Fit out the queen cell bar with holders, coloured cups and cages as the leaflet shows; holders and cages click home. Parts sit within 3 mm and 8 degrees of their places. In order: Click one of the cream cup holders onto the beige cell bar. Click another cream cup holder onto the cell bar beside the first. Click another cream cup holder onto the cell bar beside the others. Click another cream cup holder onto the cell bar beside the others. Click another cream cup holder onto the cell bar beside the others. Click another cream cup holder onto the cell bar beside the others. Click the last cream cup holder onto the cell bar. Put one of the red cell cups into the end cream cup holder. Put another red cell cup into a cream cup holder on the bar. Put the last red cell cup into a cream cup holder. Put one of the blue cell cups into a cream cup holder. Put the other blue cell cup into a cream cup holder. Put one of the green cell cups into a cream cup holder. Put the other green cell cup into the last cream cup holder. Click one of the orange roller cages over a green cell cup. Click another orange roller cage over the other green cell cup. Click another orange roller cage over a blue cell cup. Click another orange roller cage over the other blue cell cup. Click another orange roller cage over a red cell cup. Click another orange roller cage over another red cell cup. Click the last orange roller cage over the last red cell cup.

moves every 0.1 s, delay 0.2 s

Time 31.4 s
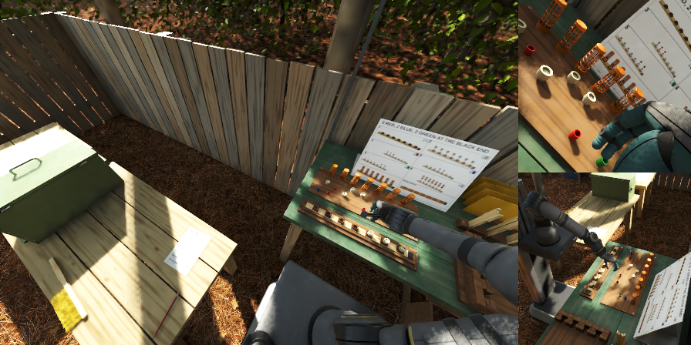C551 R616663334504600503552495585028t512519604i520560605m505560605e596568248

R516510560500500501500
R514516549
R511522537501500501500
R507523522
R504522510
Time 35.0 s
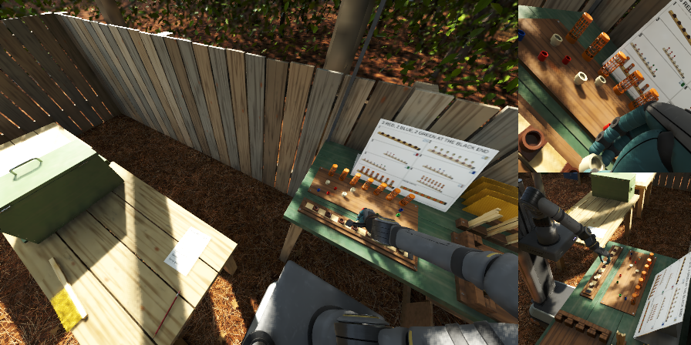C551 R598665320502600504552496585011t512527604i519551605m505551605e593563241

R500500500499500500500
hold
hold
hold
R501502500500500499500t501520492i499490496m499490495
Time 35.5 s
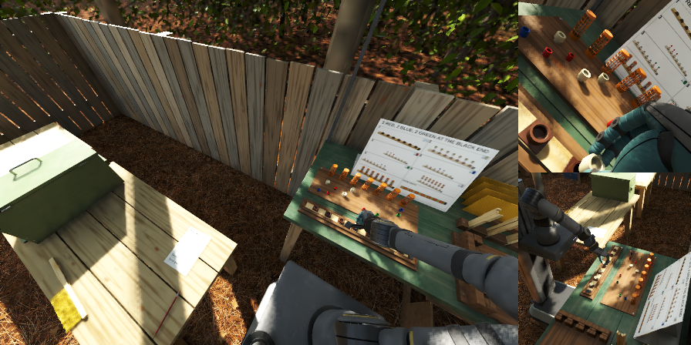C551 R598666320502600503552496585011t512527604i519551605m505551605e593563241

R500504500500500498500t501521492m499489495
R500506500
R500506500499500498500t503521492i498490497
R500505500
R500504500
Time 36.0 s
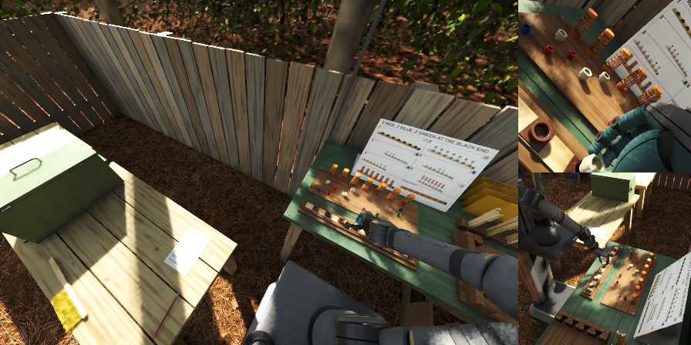C551 R598667320504600503552496585011t511527604i520550605m504551605e594564242

R501503500
hold
R501502500
hold
hold
R501501500501500500500
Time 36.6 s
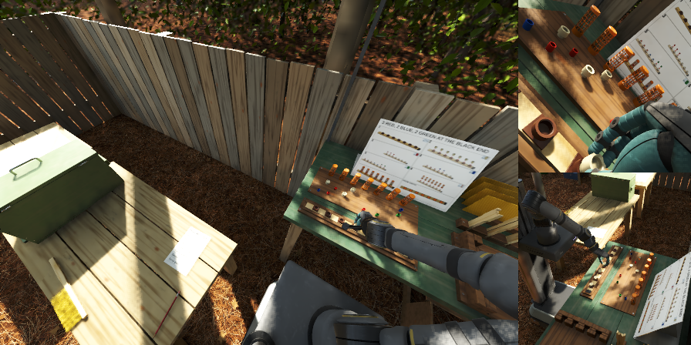C551 R598668320505600502552496585011t512527604i520550605m504550605e595565243

R501502500501500499500
R501506500
R500510500
R501511500
hold
Ri498489496
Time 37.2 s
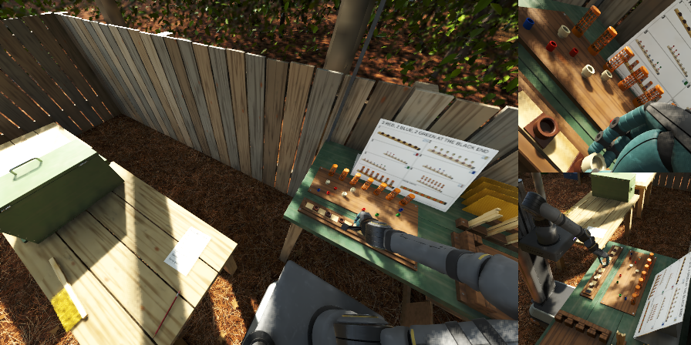C551 R598670320506600503552494585010t512527604i520550605m504550605e597567243

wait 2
R501502500t502511497i499494498m501495498
R501501500t500501500i499500500m500499500
R501500500t500499500i500501500m500501500
R500498500t500499500i500502500m499502500
R500489501t500498500i500502500m500502500e493493496
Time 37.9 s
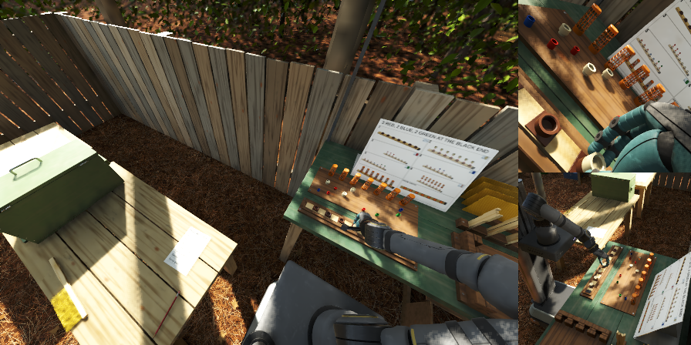C551 R598670320506600503552494585013t511526604i520551605m504551605e597567243

R501481506t500498500i500503500m500503500e487486498
R502480524t500493500i500507500m500507500
R503485544500500501500t501495500m501506500
R504493561500500502500e503513540
R505499567i499502500m501502500e508523544
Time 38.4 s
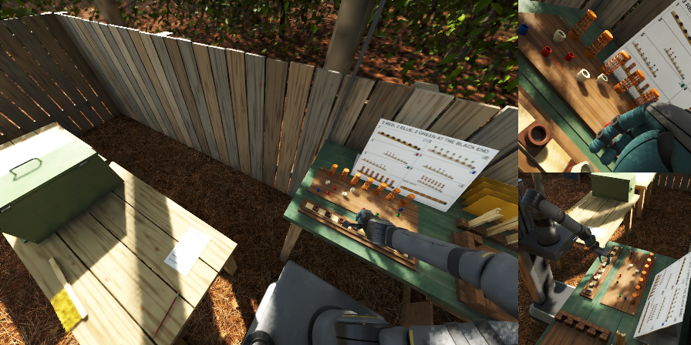C551 R599665324506600503552494585023t511521604i521557605m504557605e593564246

R505504568500500502500e510530545
R505509566
R504515556501500501500
R503521544501500501500
R502524526
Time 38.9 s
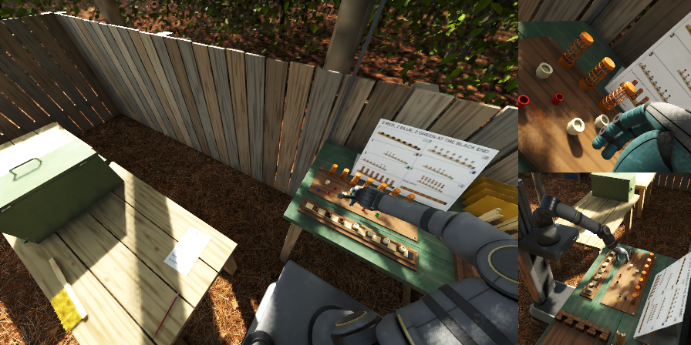C551 R600665352503600502552497585028t512519604i520560605m505560605e595575265

R502522513
R501515503
hold
hold
hold
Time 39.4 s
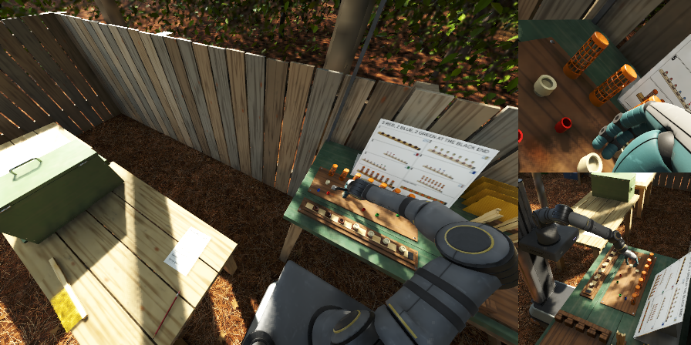C551 R601674361502600503552497585028t512519604i520560605m505560605e596583272

R501500500t501502500i500497500m500497500
Rt501504500i500495500m500495500
Ri500495500
Rt500504501i500495500m500495500
Ri500495500m500495500
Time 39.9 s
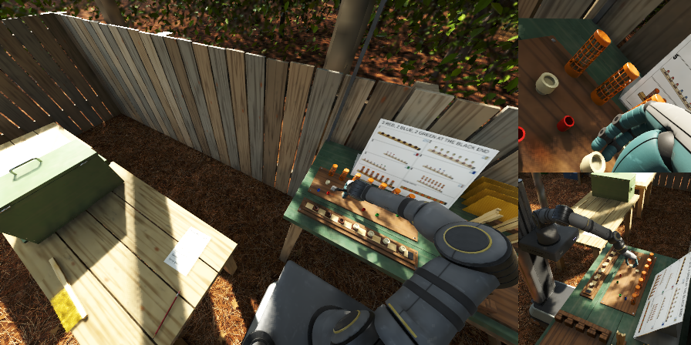C551 R601674361502600503552496585020t513522604i520555605m505555605e596583272

Rt500503500
Ri500499500m500499500
Rt501509497i500496498m500497498
Rt501516495i499492497m500493497
Rt502520493i498490497m500491496
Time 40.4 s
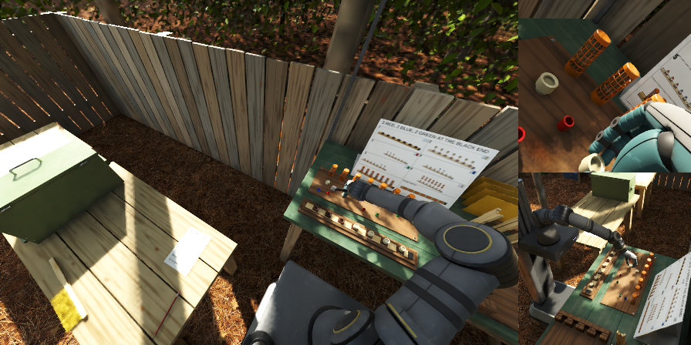C551 R601674361502600503552496585014t513525604i520552605m505552605e596583272

R500498499
R499489497i498490497m500491496
R497479492
R490473476i499490496e497473478
R483473459m499491496e494465468
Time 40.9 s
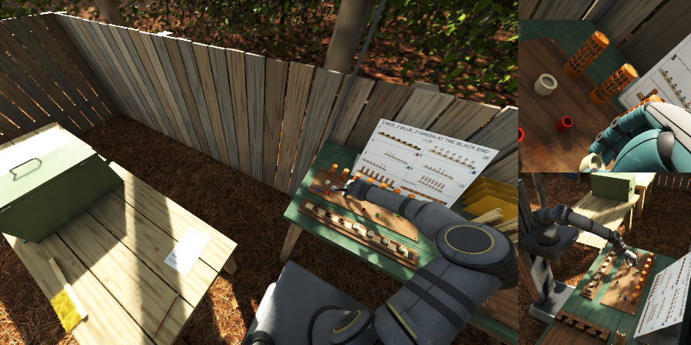C551 R600671360502600503552496585012t513527604i520551605m506551605e596581270

R477479444e491462461
R475486438e487463460
R475494439e486469464
R477500445e488476470
R482507459499500501500e494488480
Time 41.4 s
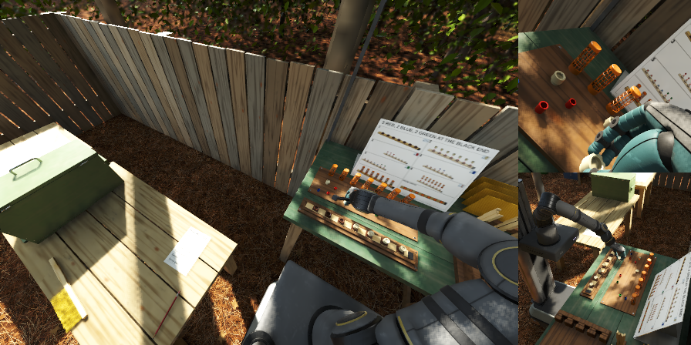C551 R592663339502600504552495585011t513527604i520550605m505551605e592566255

R488511472e501498489
R494510486
hold
Rt502517494i498492497
hold
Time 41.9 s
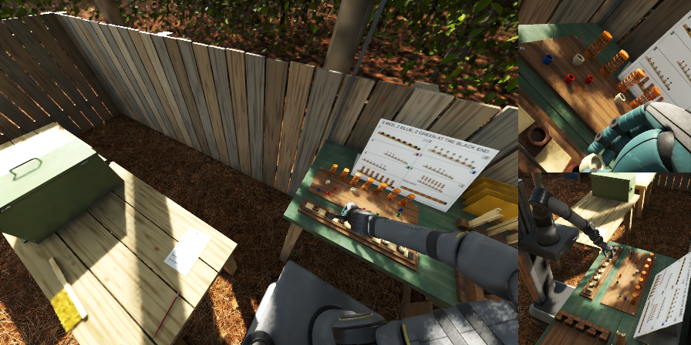C551 R586666327502600503552496585011t513527604i520550605m505551605e592564250

hold
R500502500t502521492i498489496m499490495
R500504500t502522491
R500506500500500499500m500489495
R500505500499500499500
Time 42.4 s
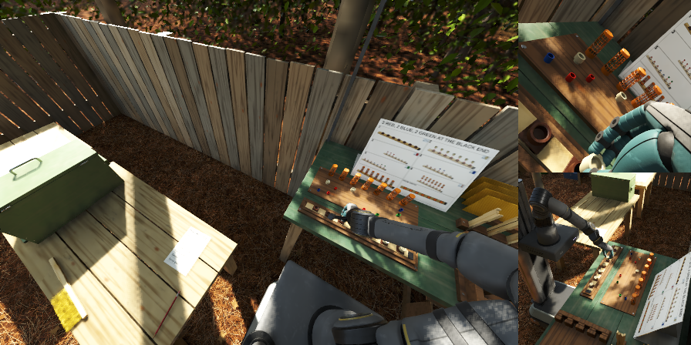C551 R586666327502600503552496585011t513527604i520550605m504551605e592564250

R500505500
R501504500
hold
hold
hold
